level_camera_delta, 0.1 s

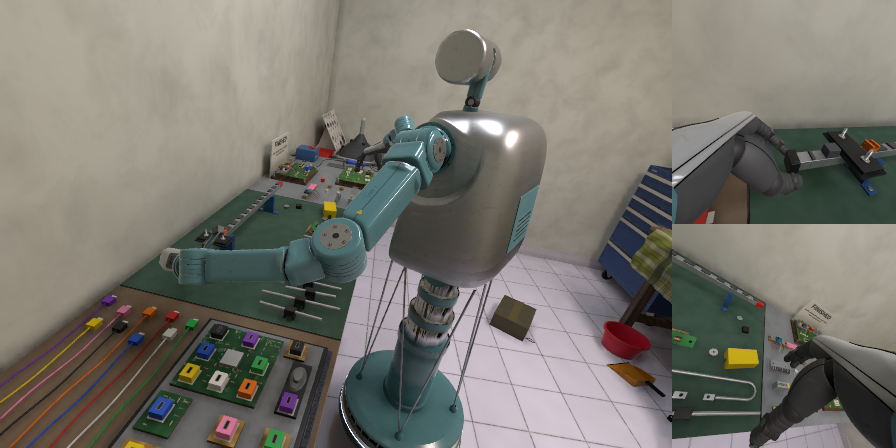R 183 394 1294, 0 100 0, -75 0 66, 96, tips 15 -12 123, 21 106 124, 4 106 125. L -294 515 739, 12 63 77, 99 -3 -14, 19, tips 14 -23 125, 16 -70 125, 6 -44 70. Base. Camera 1376, 6 44 90, 99 -14 0

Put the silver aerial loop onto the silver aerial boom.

R500500500500500500500 L500500500500500500501t500501500i499499500m500500504 B500500500
